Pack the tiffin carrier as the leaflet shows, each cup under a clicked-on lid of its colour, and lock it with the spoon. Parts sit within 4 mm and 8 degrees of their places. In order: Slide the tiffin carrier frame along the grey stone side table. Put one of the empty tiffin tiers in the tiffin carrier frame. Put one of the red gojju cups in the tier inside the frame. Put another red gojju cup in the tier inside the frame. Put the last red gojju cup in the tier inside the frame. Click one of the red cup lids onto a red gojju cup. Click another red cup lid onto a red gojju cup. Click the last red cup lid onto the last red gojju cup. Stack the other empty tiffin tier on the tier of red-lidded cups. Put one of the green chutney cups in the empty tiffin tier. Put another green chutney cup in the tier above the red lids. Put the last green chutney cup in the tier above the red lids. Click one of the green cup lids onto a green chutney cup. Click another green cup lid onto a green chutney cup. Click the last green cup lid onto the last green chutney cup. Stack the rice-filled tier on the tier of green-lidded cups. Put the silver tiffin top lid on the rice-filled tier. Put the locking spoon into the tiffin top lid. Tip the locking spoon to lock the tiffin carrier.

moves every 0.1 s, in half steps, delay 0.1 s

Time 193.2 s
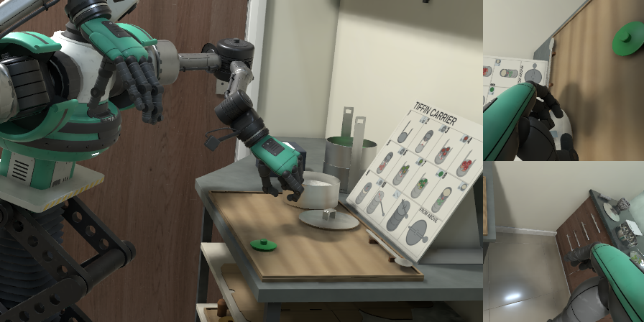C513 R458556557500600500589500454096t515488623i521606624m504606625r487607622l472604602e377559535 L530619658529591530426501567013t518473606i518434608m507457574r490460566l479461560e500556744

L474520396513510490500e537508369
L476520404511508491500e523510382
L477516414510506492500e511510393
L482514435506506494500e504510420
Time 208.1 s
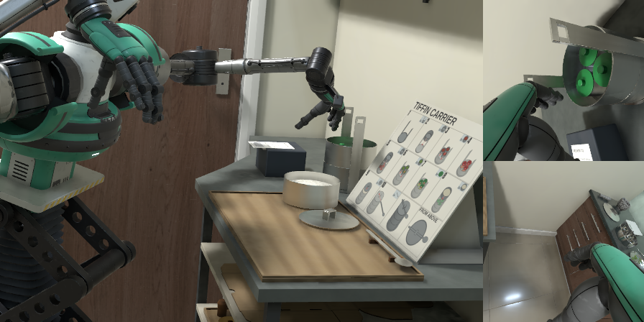C513 R458556557500600500589500455096t515488623i521606624m504606625r487607622l472604602e376559535 L556597765466582546416495446096t515512623i521395625m504394625r488393622l472399604e477565770

L501498497e503528494
Le503530494
Le504532491
L500498500e505536488
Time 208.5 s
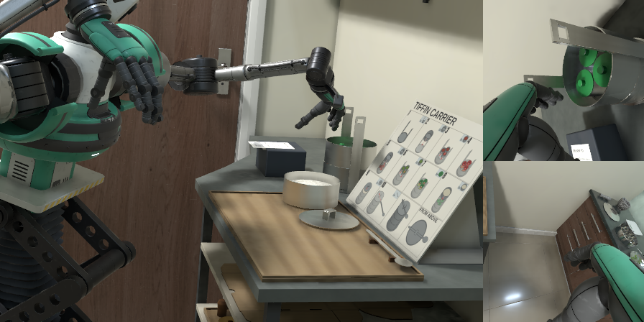C513 R458557557500600500589500455096t515488623i521606624m504606625r487607622l472604602e376559535 L556597765466582546416495446096t515512623i521395625m504394625r488393622l472399604e477571769

Le504526491
hold
L500500500
hold
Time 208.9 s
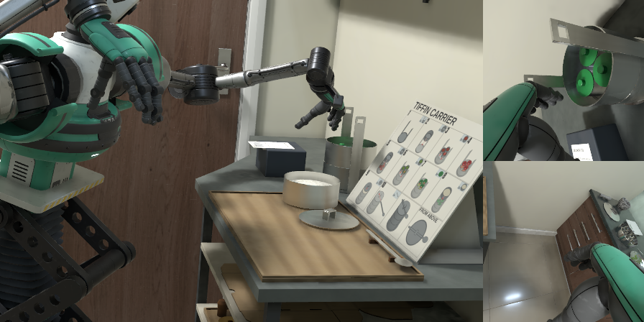C513 R458557557500600500589500455096t515488623i521606624m504606625r487607622l472604602e376559535 L556597765466582546416495446096t515512623i521395625m504394625r488393622l472399604e478576767

hold
L496496489495496487500t500496501i500505501m500505500r500504500l500505503
L494496476488490475500t500491501i500510501m500510500r500510500l500510504
L491496471483486470500t500488501i500511500m500512500r500512500l500511504
L491498471483484470500t500487500m500512500r500512500
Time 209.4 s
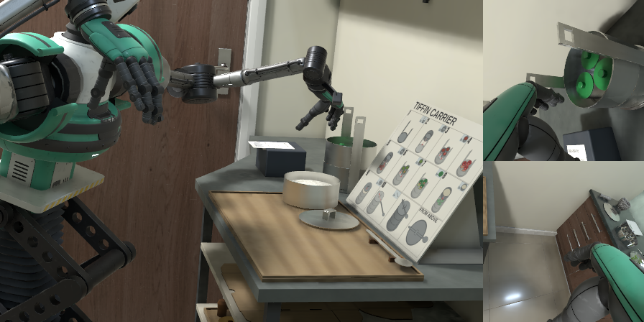C513 R458556557500600500589500455096t515488623i521606624m504606625r487607622l472604602e376559535 L556597763472587541418500443092t515508624i520401626m504399625r488398622l472404607e476576769

L492498473483486470500t500489500i501508499m500512500r500512500l500509501
L492500473483486470500t500488500i501511500m500512500r500512500l500513501e477494515
L491502475483486470500t500487500i500512500m500512500r500512500l500513500e477494513
L493506474483486470500t500489500i500512500m500512500r500512500l500512500e475484516
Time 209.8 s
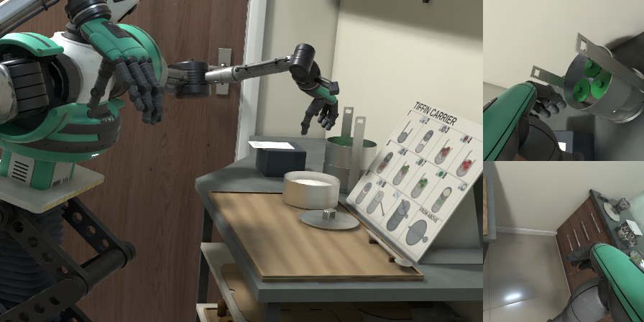C513 R458556557500600500589500455096t515488623i521606624m504606625r487607622l472604602e376559535 L555597756489596527426510434063t515492624i521414625m504414625r488414622l472418609e472574772

L492506477485484469500t500490500i500512500m500512500r500512500l500504500
L491508475484486472500t500491500i500511500m500510500r500511500l500504500
L493508474483486470500t500492500i500505500m500505500r500505500
L493512474483486470500t500497500i500504500m500503500r500503500
